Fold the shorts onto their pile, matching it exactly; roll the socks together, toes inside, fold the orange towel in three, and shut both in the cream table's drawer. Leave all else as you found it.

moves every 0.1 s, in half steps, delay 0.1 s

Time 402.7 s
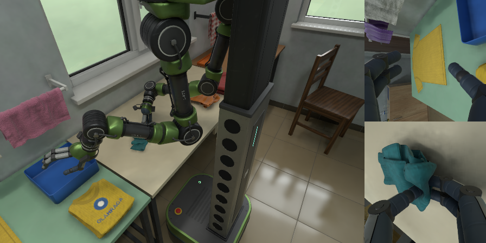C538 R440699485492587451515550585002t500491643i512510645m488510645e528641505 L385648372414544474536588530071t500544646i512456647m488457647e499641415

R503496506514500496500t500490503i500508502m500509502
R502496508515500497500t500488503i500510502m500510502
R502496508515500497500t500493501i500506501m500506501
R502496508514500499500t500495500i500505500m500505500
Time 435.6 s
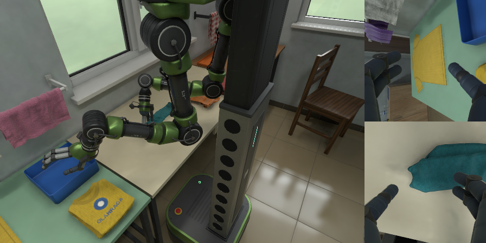C538 R444688480501600500510500600082t500450646i512549647m488549647e532641500 L385648372414544474536588530071t500544646i512456647m488457647e499641415

hold
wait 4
R503502502t500499500i500501500m500501500
R504508500502500501500t500498500i500502500m500502500
R506516501
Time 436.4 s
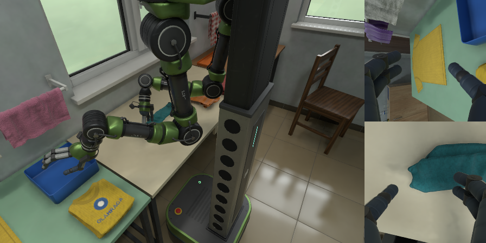C538 R445689481500600500510500599084t500449646i512550647m488550647e532641500 L385648372414544474536588530071t500544646i512456647m488457647e499641415

R506522501502500501500t500498500i500502500m500502500
R506526501502500501500
R506528501503500499500t500498500i500502500m500502500
R506530501503500499500
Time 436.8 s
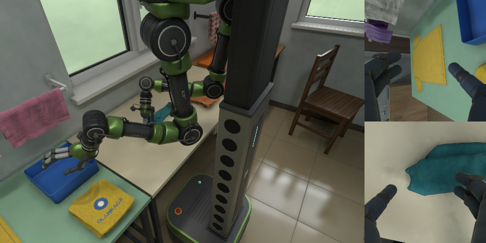C538 R445693481500600501510499599087t500447646i512551647m488551647e533641500 L385648372414544474536588530071t500544646i512456647m488457647e499641415

R505532503
R503532502502500501500
R503530502
R504528500
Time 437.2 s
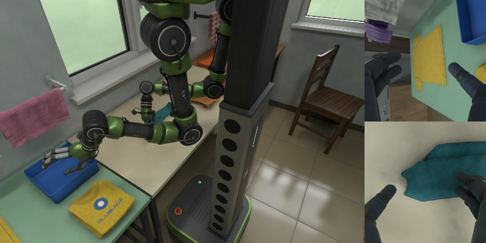C538 R446699481500600503510497599089t500446646i512552647m488552647e533642500 L385648372414544474536588530071t500544646i512456647m488457647e499641415

R502526501
R502522501
R502514501
R503508499
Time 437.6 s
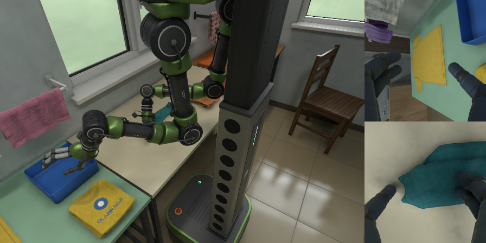C538 R446703481500600503510497599089t500446646i512552647m488552647e533642500 L385648372414544474536588530071t500544646i512456647m488457647e499641415

hold
hold
R502502501500500500500
hold
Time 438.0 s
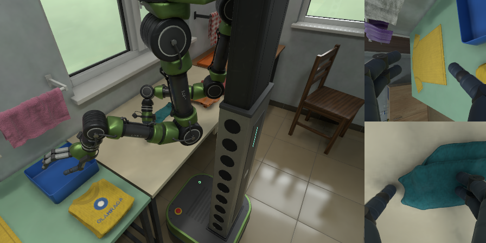C538 R446704481500600503510497599089t500446646i512553647m488553647e533641500 L385648372414544474536588530071t500544646i512456647m488457647e499641415

hold
R503502502t500502500i500498500m500498500
R504502505t500504500i500496500m500496500
R503502506t500514500i500489500m500489500
R503502506t500518499i500486500m500486500
R503502506t500526497i500479499m500479499
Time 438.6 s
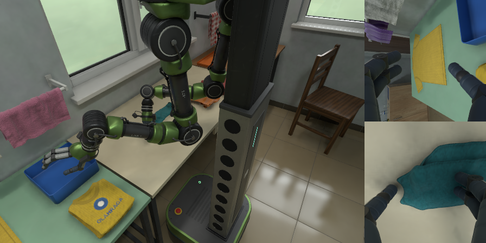C538 R446704482500600504510496599078t500453646i512548647m488548646e533641500 L385648372414544474536588530071t500544646i512456647m488457647e499641415

R503502506t500522496i500480498m500479498
R503502506t500513497
R504502505t500504499
R504502505t500496502i500500501m500499501
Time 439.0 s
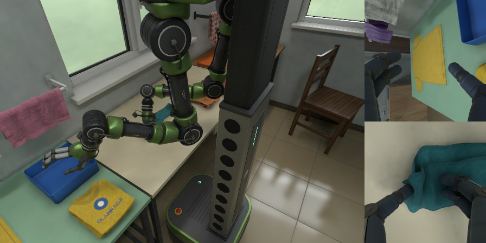C538 R446704483500600504510496599036t500476643i512529645m488529645e533642500 L385648372414544474536588530071t500544646i512456647m488457647e499641415

R504500505500500500500t500493503i500504502m500503502
R503500506t500485503i500512502m500512502
R505502507t500493501i500506501m500507501
R505502507t500492500i500509500m500510501
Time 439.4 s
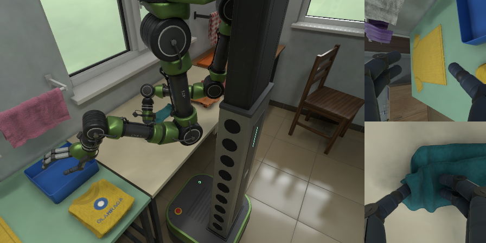C538 R446703484500600504510496599043t500470645i512530646m488529646e533642500 L385648372414544474536588530071t500544646i512456647m488457647e499641415

R505502507500500500500t500497500i500504500m500506501
R503502506i500504500
R503502506t500502501i500499501m500500501
R503502506t500507499i500495500m500495500
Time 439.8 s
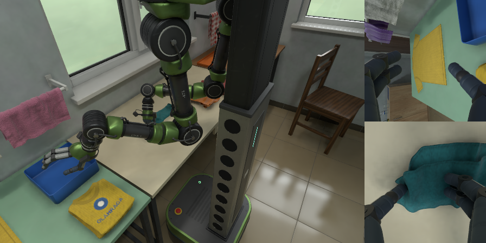C538 R446703485500600504510496599056t500463645i512536646m488536646e534642500 L385648372414544474536588530071t500544646i512456647m488457647e499641415

R505502507502500501500t500516496i500488498m500488498
R505504507t500526492i500480495m500480495
R503502506t500526491i500478494m500478494
R503500506501500498500t500516495i500485497m500484497
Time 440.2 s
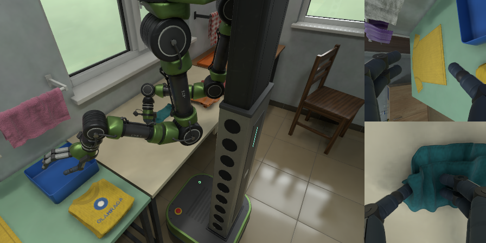C538 R446704486500600505510495599031t500477642i512526645m488526645e534642500 L385648372414544474536588530071t500544646i512456647m488457647e499641415

R503500506t500506499m500492499
R503500506t500497503i500500502m500500502
R503500506502500501500t500491505i500505503m500506503
R503498506t500486506i500509504m500510504
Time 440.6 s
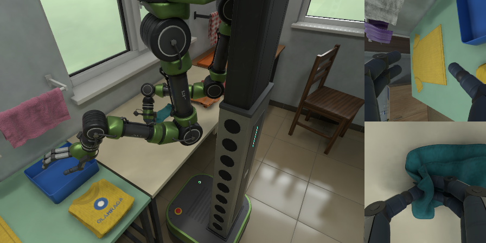C538 R446704488501600505510495599007t500490639i512514643m488513643e534642501 L385648372414544474536588530071t500544646i512456647m488457647e499641415

R503500506502500501500t500489505i500507503m500508503
Rt500494503i500506503m500507503
R503502506503500499500t500501501i500501501m500502502
Rt500506498i500497499m500498500
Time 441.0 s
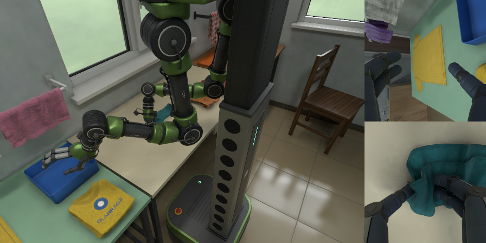C538 R446703489500600506510494599026t500477645i512520646m488520646e534642501 L385648372414544474536588530071t500544646i512456647m488457647e499641415

R503502506t500514495i500490497m500491497
Rt500521491i500484494m500484494
R504500505502500501500t500520491i500483494m500483494
R502500504t500516493i500485495m500486495
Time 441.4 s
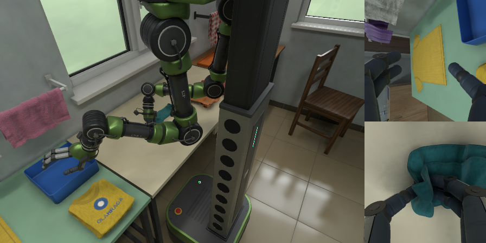C538 R447704490501600507510493599002t500491640i512511643m488511643e534642501 L385648372414544474536588530071t500544646i512456647m488457647e499641415

R501498505m500488496
Rt500515493i500486495m500487495
R501500505503500499500
R502500504t500514493m500487495
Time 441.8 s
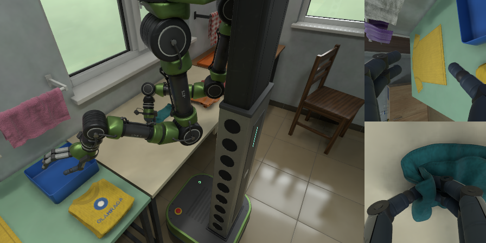C538 R447704490501600508510492599001t500492641i512510644m488510643e534642501 L385648372414544474536588530071t500544646i512456647m488457647e499641415

Rt500516492i500485494m500486495
Rm500486494
Rm500485494
Rt500517491i500485493
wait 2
R502494501497502501500
R502486501493504500500
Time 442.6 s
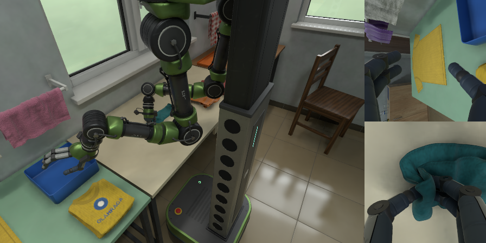C538 R447704491501600509510491599000t500492641i512509644m488509644e534642501 L385648372414544474536588530071t500544646i512456647m488457647e499641415

R502476504489506503500
R500468507487506502500m500485493
R500460507485508503500
R499454509484510504500t500517491
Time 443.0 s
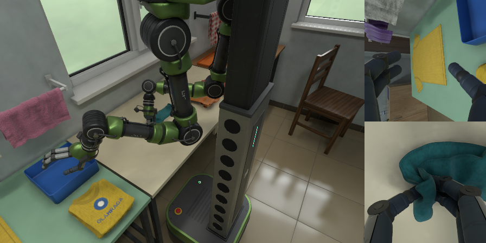C538 R447700491500600504513496599000t500492641i512509644m488509644e535642501 L385648372414544474536588530071t500544646i512456647m488457647e499641415

R500454507485510505500
R500454507487510506500
R500454507488510509500
R502454508488512509500
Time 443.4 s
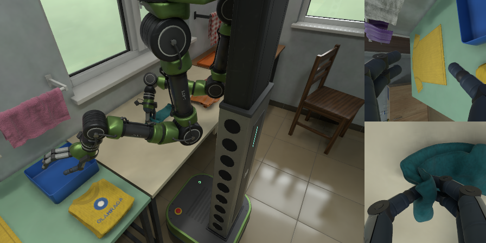C538 R446691493497600493520507598000t500492641i512509644m488509644e537642502 L385648372414544474536588530071t500544646i512456647m488457647e499641415

R503458506488510509500
R501462505491510508500
R500470504492508507500
R501476503
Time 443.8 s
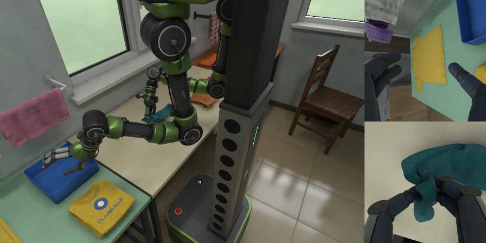C538 R446684494490599487525515596000t500492641i512509644m488509644e540642501 L385648372414544474536588530071t500544646i512456647m488457647e499641415

R502486501496502502500
R502492501
hold
hold
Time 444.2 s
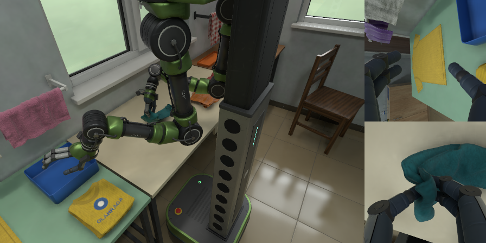C538 R446681494489598485527517595000t500492641i512509644m488509644e540642502 L385648372414544474536588530071t500544646i512456647m488457647e499641415

hold
R503488499498502503500
R502474501494504506500i500485493
R500458500490508510500
R498444499488508514500
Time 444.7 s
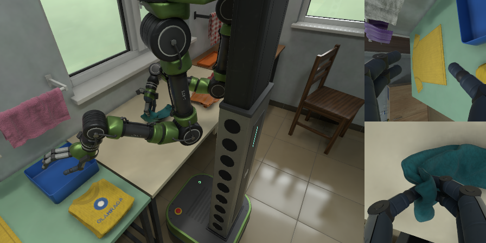C538 R446679494487598484527519594000t500492641i512509644m488509644e541642501 L385648372414544474536588530071t500544646i512456647m488457647e499641415

R497434498485510514500
R496426495484512516500
R495424493481512517500
R493424492480512519500
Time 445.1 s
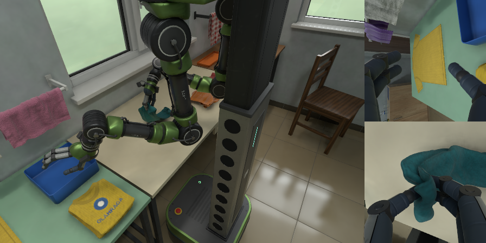C538 R445668494477595477531530590000t500492641i512509644m488509644e543642501 L385648372414544474536588530071t500544646i512456647m488457647e499641415

R493426489480512519500i500485493
R494428487483510518500
R492430482485508514500
R489430475486506513500
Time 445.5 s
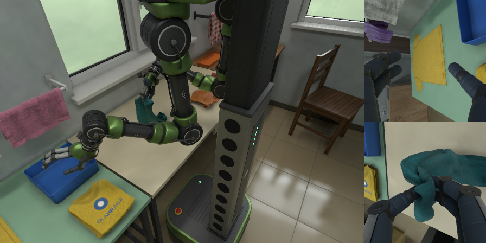C538 R443654492465588468533544584000t500492641i512509644m488509644e546642500 L385648372414544474536588530071t500544646i512456647m488457647e499641415

R486430469486506513500
R483430465484506512500
R482432462484506512500
R479432460486506513500
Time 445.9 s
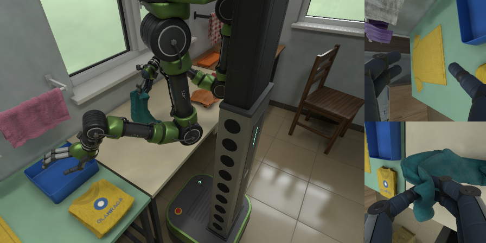C538 R439640486456581461533555577000t500492641i512509644m488509644e544642501 L385648372414544474536588530071t500544646i512456647m488457647e499641415

R478436458486506513500
R478440455486506513500
R479446453487506511500
R477448452487504511500
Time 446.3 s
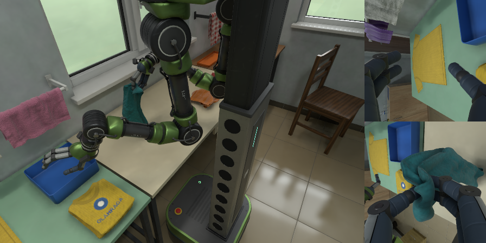C538 R435630479450575457531562572000t500492641i512508644m488509644e542642501 L385648372414544474536588530071t500544646i512456647m488457647e499641415

R475452451490504510500
R474456448491502508500
R473458443492502507500
R471460442492502507500
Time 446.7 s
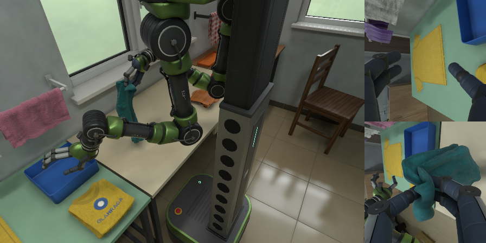C538 R429620468444568453529569566000t500492641i512508644m488508644e536642501 L385648372414544474536588530071t500544646i512456647m488457647e499641415

R471466442492502507500
R475470447493502505500
R482478455495502504500
R487482467495502504500
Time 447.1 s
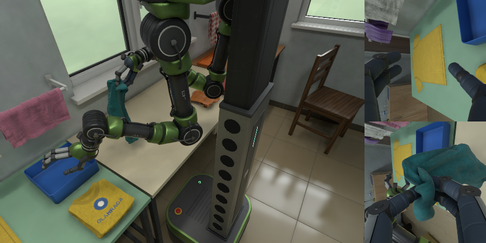C538 R424615459442565451528573563000t500492641i512508644m488508644e532641500 L385648372414544474536588530071t500544646i512456647m488457647e499641415

R493490480
hold
hold
hold
